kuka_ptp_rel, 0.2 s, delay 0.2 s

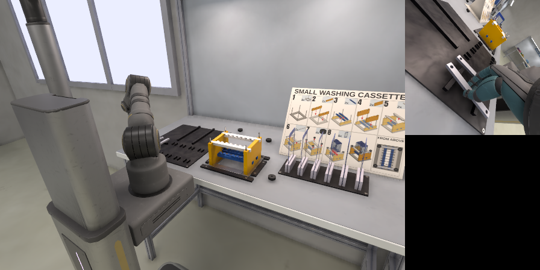R joints -43 53 21 71 -33 94 159, 357 314 22, 0 0 -100, 0 -100 0, 8, tips 15 31 105, 18 53 106, 3 51 105. Torso joints 516. Base. Camera -356 -546 502, 74 55 -40, 56 -82 -8

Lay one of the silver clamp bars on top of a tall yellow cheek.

PTP_REL {A1 -0.04, A2 -1.76, A3 0.04, A4 -0.78, A5 0.48, A6 2.19, A7 -1.07}
GRIP(0.0)
